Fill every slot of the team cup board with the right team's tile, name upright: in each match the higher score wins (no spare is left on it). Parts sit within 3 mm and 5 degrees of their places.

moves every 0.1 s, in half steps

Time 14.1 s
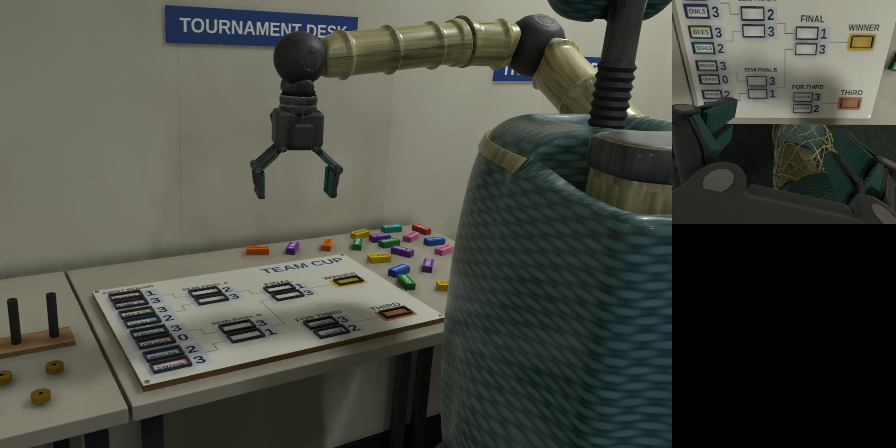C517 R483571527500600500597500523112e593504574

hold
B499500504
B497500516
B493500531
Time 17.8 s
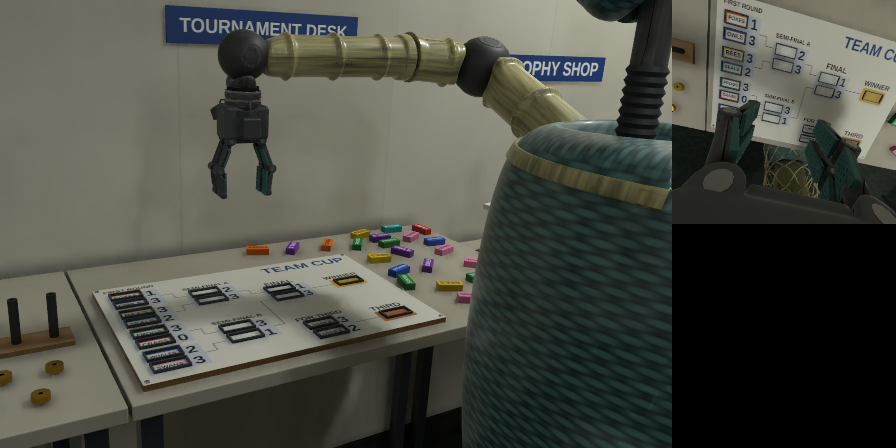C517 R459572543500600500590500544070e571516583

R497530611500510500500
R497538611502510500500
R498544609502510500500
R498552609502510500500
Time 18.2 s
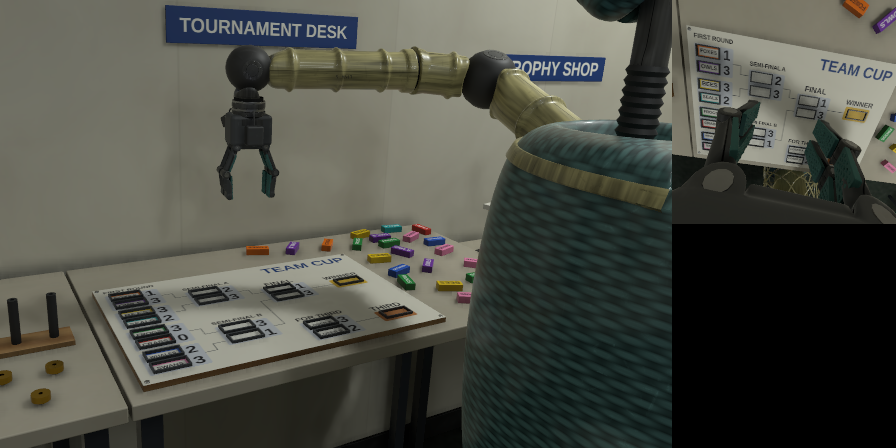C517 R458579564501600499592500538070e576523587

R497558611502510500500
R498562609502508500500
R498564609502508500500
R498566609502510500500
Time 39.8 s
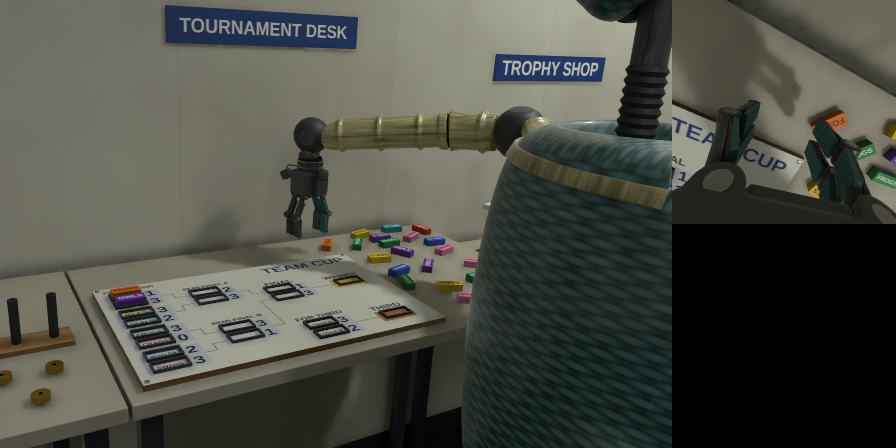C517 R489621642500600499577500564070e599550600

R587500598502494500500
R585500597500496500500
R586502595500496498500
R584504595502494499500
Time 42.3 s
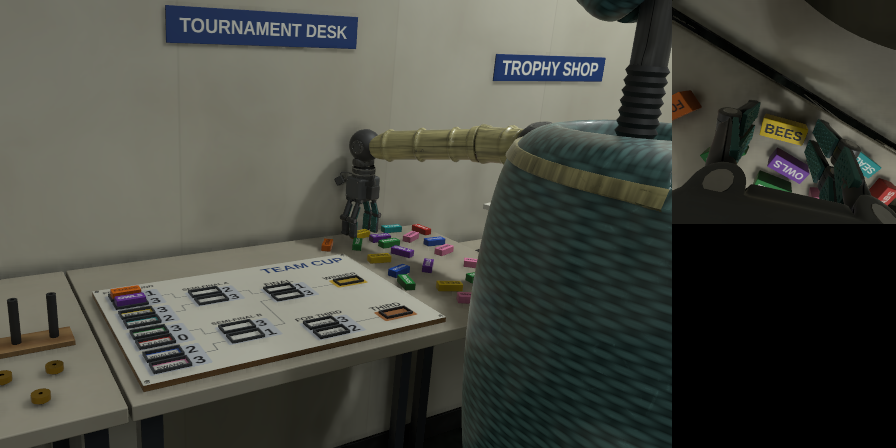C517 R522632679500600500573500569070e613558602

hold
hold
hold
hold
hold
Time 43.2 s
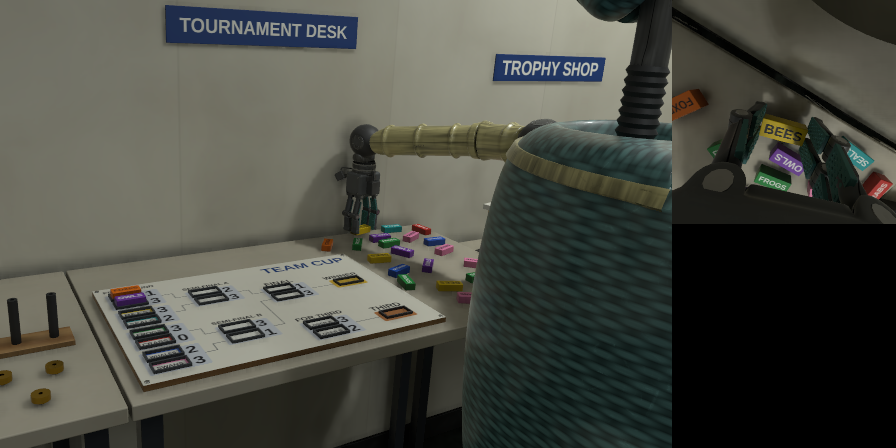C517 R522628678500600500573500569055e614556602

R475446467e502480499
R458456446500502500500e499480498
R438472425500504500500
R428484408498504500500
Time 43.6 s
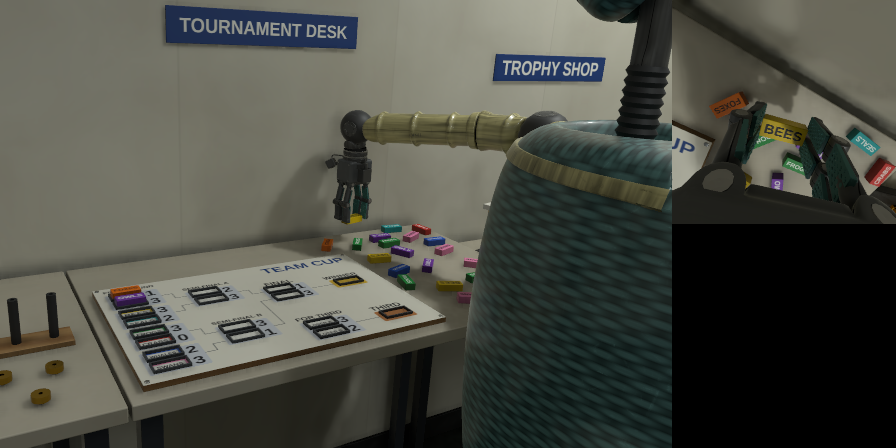C517 R513619668500600501574500567055e613551602

R422496398498504500500
R419498395500506500500
R418500397500506500500
R418498397498504501500
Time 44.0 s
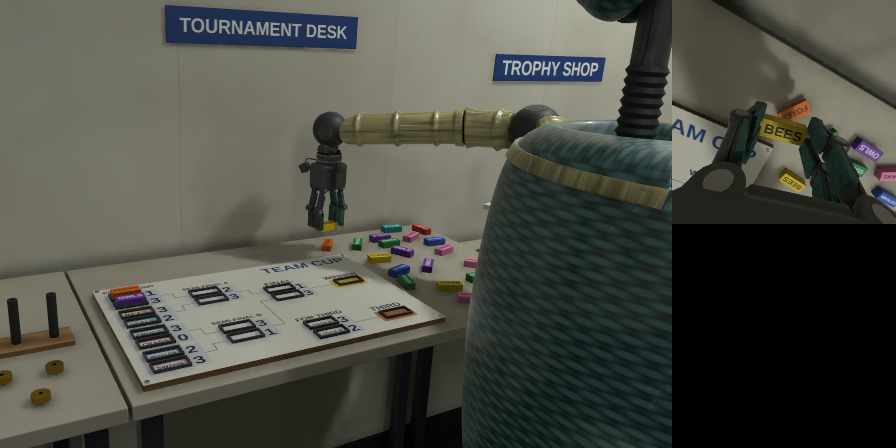C517 R496618646501600501576499564055e606549601

R419498395498504501500
R419498395500506500500
R418500397500506500500e441500489
R418500397
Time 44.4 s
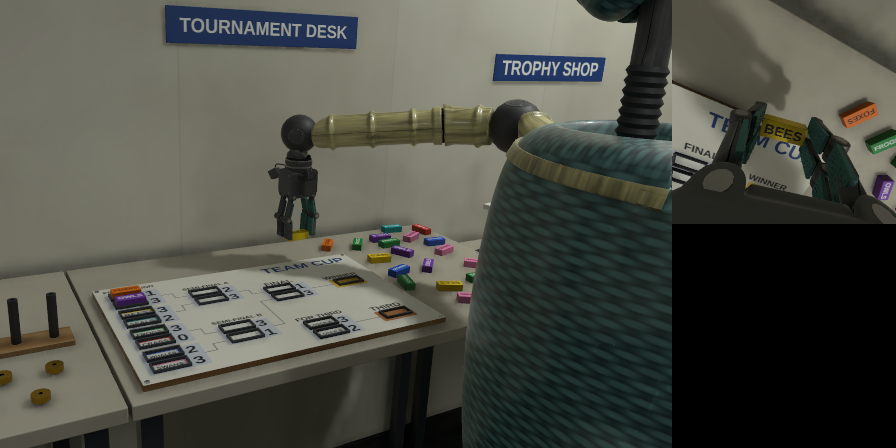C517 R481618626500600501579499562055e595547599

R420500398498504501500
R421498396500506502500
R419498395500506500500
R418500397500504500500
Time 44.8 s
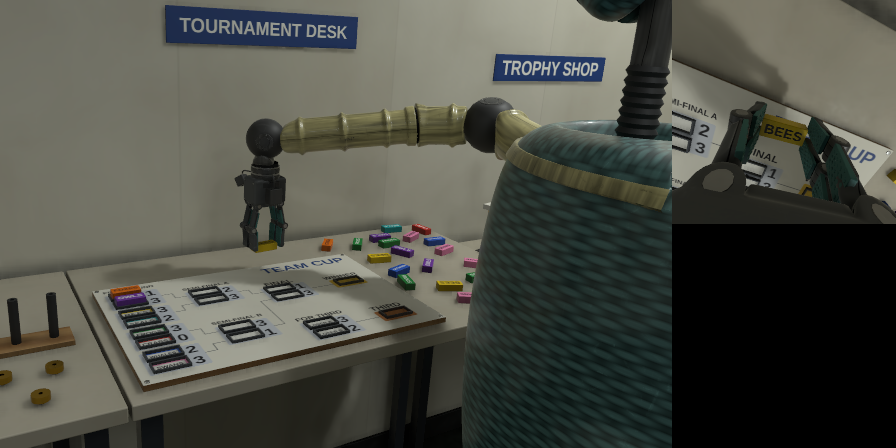C517 R461618601500600500581500558055e579546595

R418500397498504500500
R420500398498504501500
R420500398500504502500
R421500396500506500500
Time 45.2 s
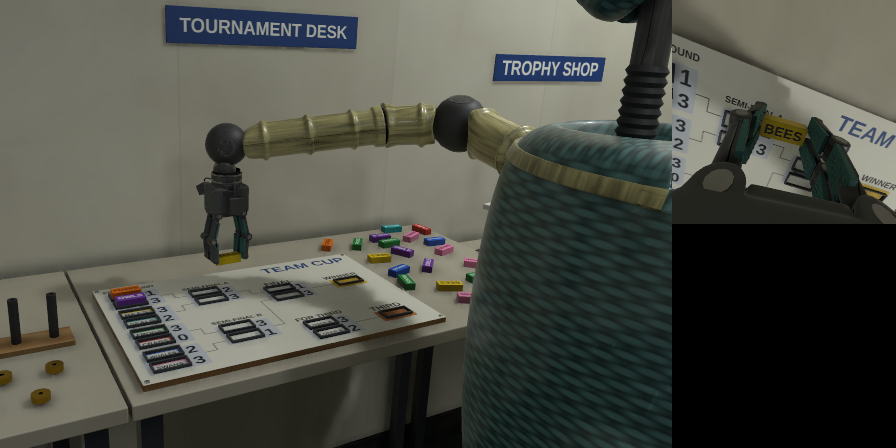C517 R443618579500600500583500556055e561545587

R419498395500506500500
R418498397500504502500e416506448
R420502398500504502500e417510444
R422506400501504502500e418510440
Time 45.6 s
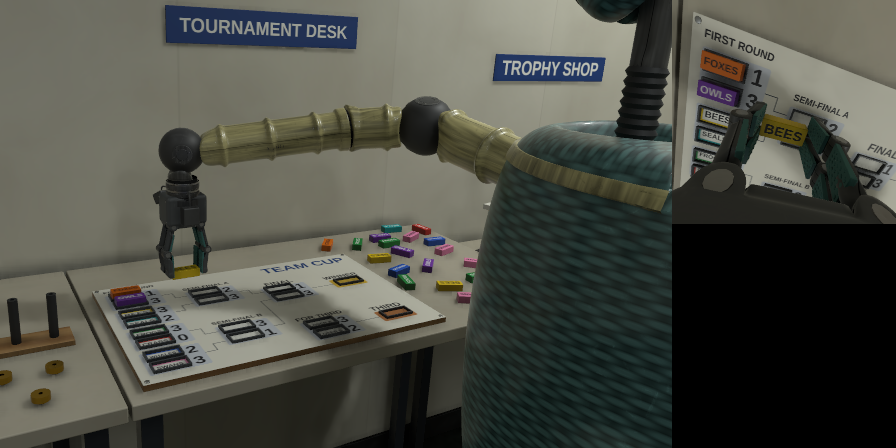C517 R425618557501600499585500552055e542546575

R429510406502504500500
R438512417500504500500
R453514439500504502500
R470514464
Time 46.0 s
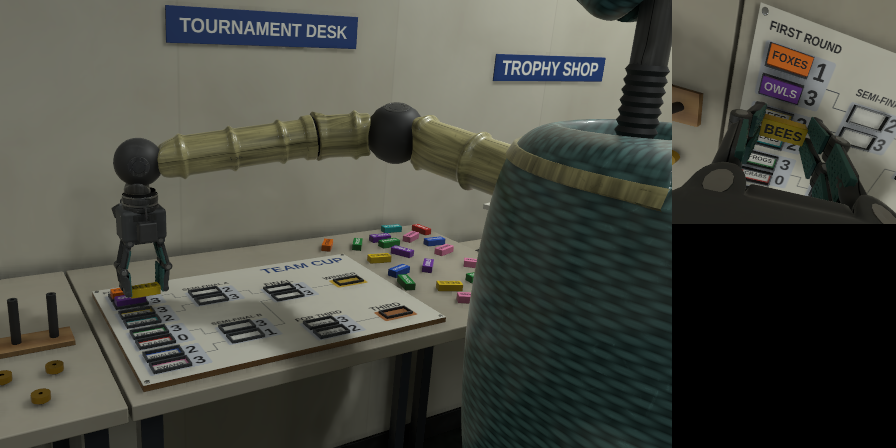C517 R411621539501600500587499550055e528548563

R488512483
R497510495
R500506500
hold
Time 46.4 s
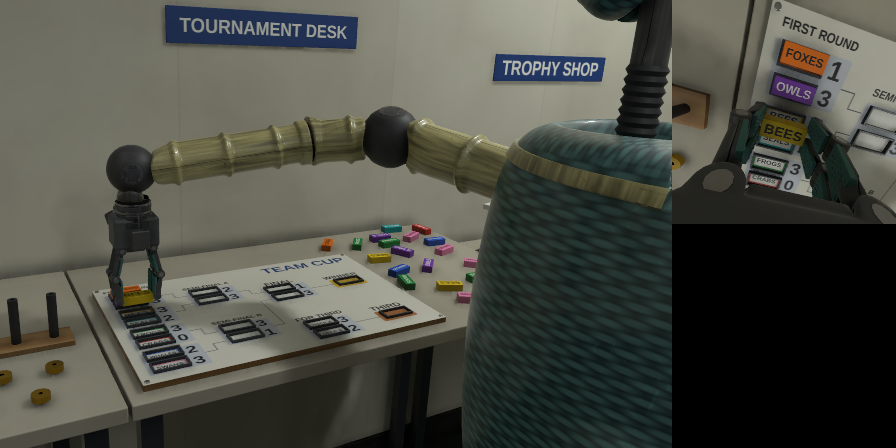C517 R410623537500600500587500550055e526550561

R500500500
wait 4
R502500500
hold
hold
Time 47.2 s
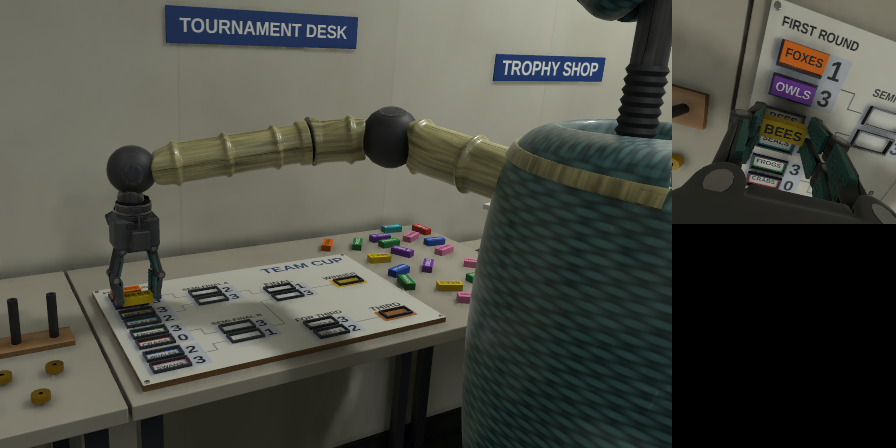C517 R410623537500600500587500550055e526550562

hold
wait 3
R498512500
R498522500
R498526500
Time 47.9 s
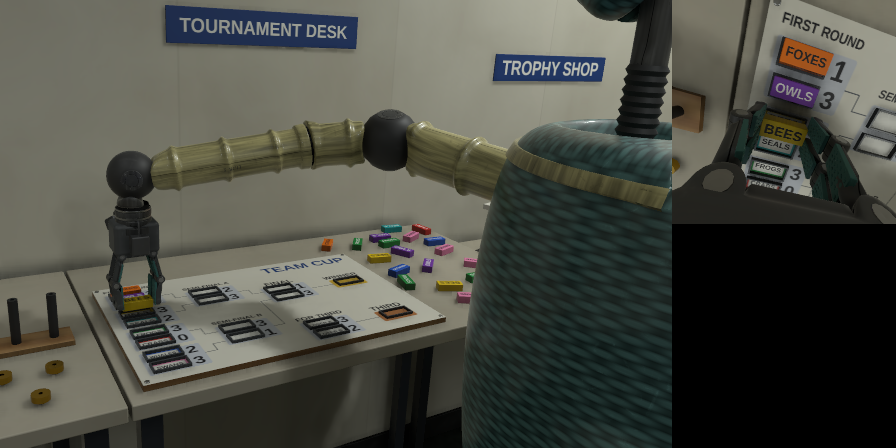C517 R410627537500600500587500550055e526551561

R498522500
R500514498
R500508498
R500504500
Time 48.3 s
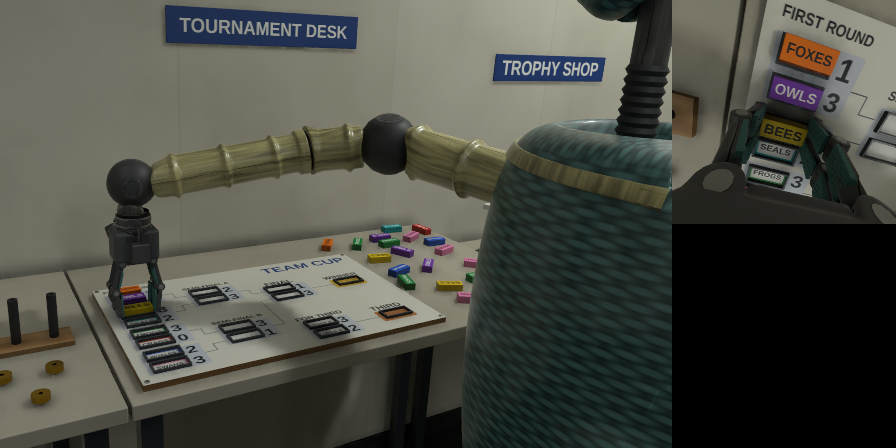C517 R410629537500600500587500550055e525553561

hold
hold
R500502500500500500515
hold
hold
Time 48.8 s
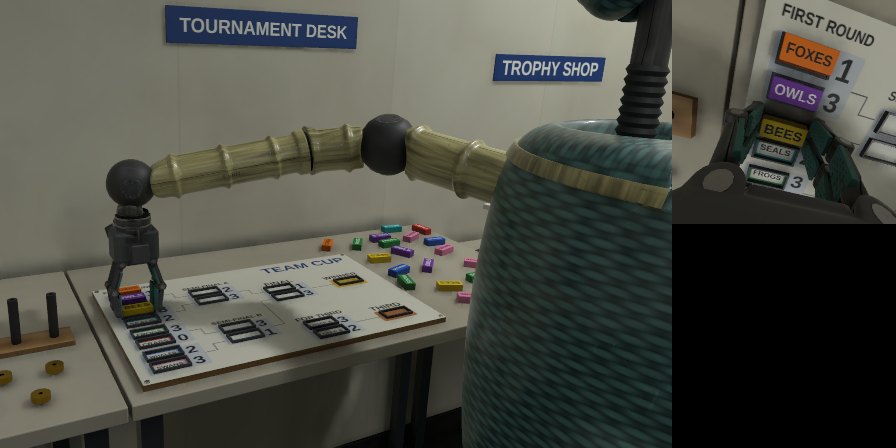C517 R409630537500600500587500549070e525553561

hold
hold
hold
R498490500
R500478500
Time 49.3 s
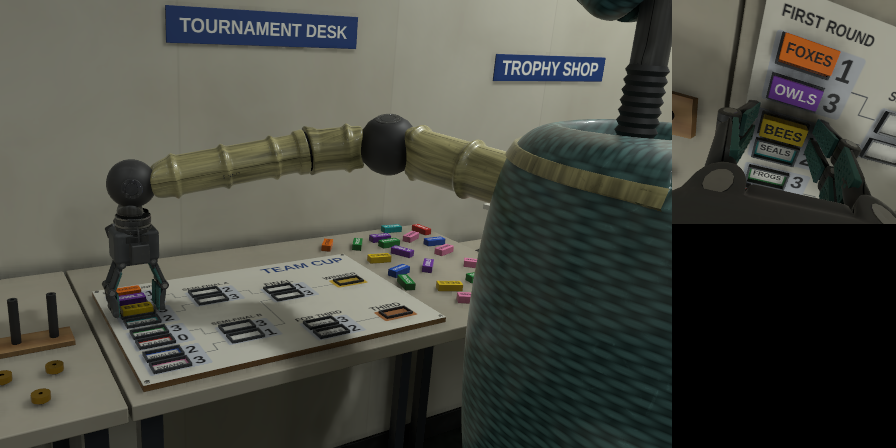C517 R409630537500600500587500550070e525553561

R502468499
R510464502500502500500
R527470507500508500500
R550480513500512500500
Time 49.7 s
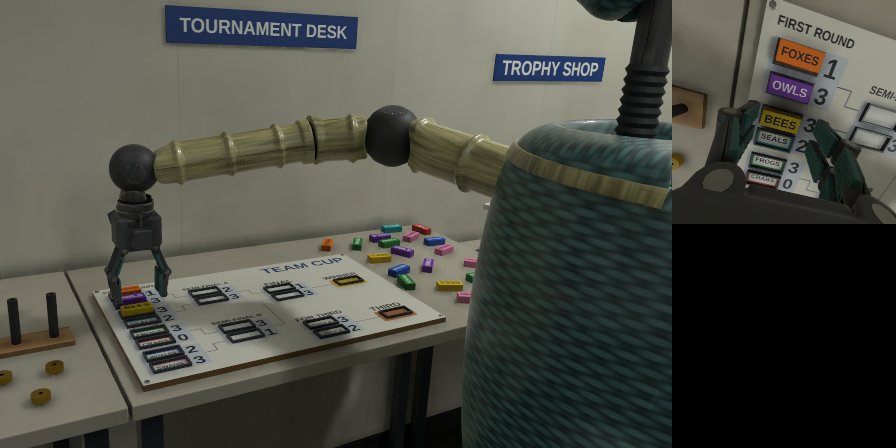C517 R412622538500600500588500547070e528548563

R580488520500520500500
R601494525498526500500
R615500528498530500500
R620500530499530498500
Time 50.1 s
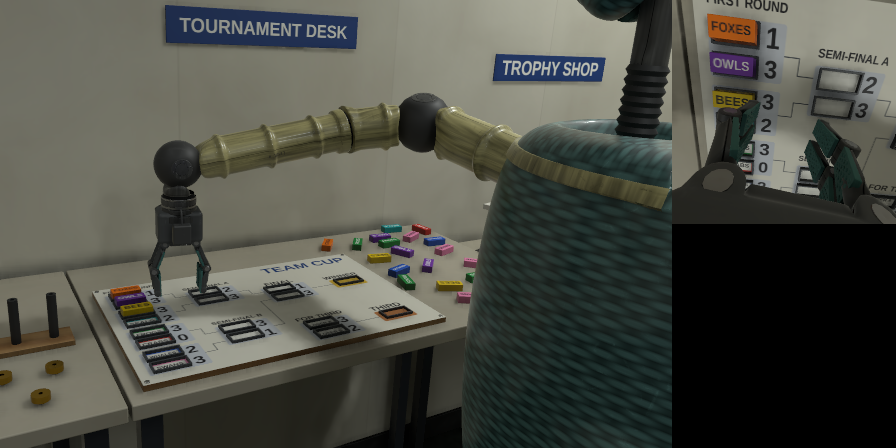C517 R432621542499600500595501531070e545543577

R625500529499532498500
R625500529499532498500
R624500531499532498500
R624500531499532498500
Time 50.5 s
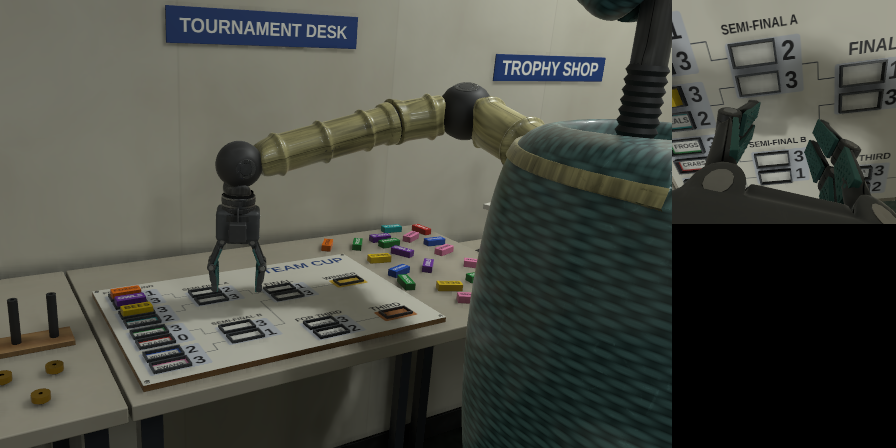C517 R459621549499600500600501508070e569538589

R625500529499532498500e614488539
R625498529499532498500e621496536
R624500531500530498500
R624500531500530498500
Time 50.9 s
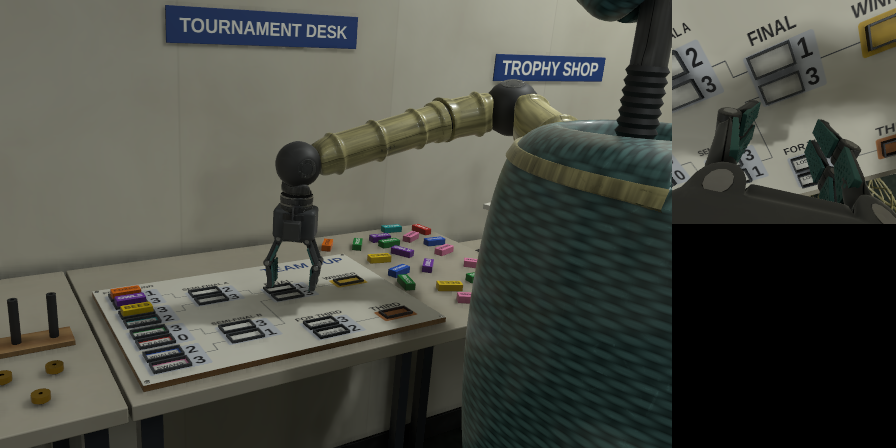C517 R482621554499600500599501487070e595536597

R623500528499532498500
R623500528499532498500
R624500531499532498500e632510506
R624500531500532498500e636514499
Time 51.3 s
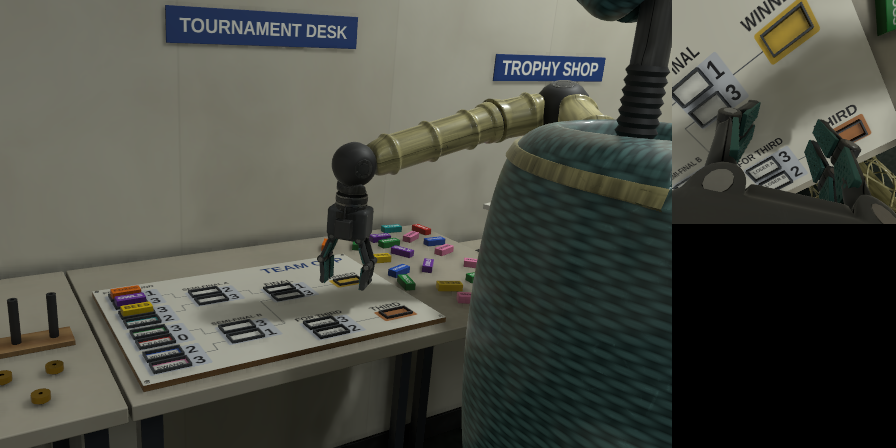C517 R512621561499600500592501461070e623536599

R624500531500532498500e638516491
R623500528499532498500
R622498530499532498500
R624500531500532498500
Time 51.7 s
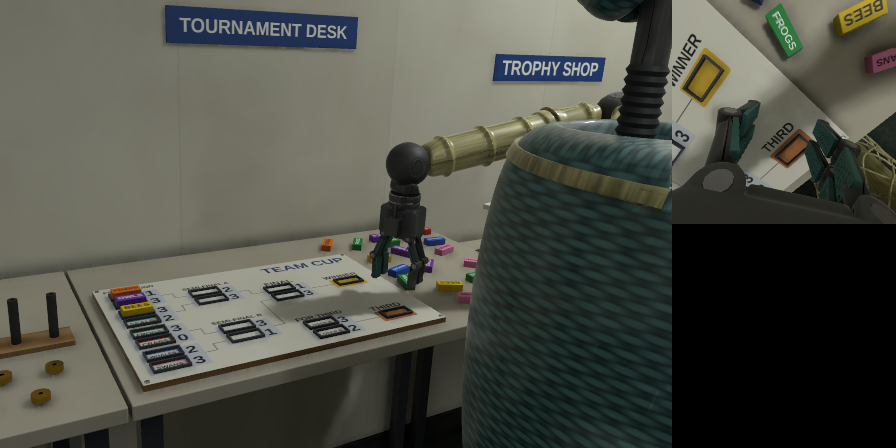C517 R539621567499600500580500441070e654540596

R624500531500532498500
R624500531500532498500e643548447
R624500531500532498500e637556437
R625500529500532498500e636558427
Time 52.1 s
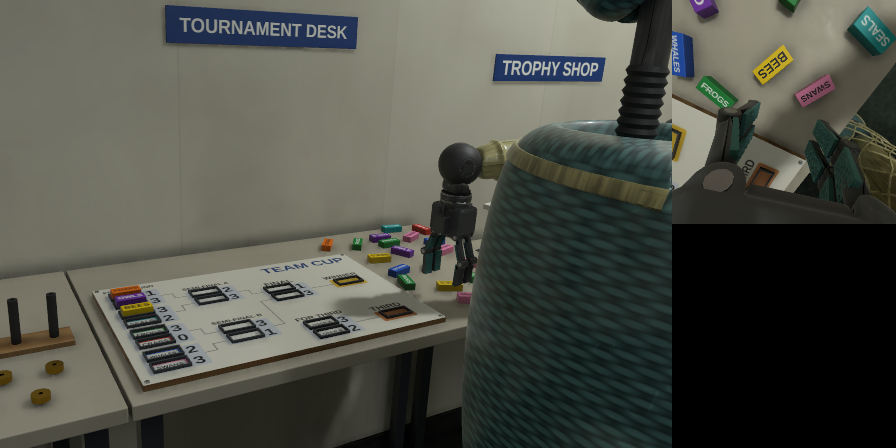C517 R563621573499600500566501425070e685550584

R625502529500532498500e627566418
R622504530500532498500
R613510528499528498500
R599514525499526498500
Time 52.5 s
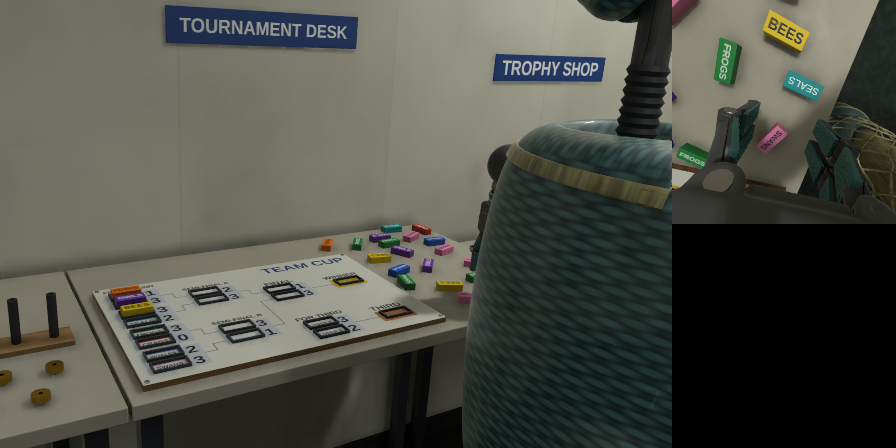C517 R592622580499600500545500411070e711565565

R573514520501520496500
R547514512501512496500
R523514506500506498500
R507512504
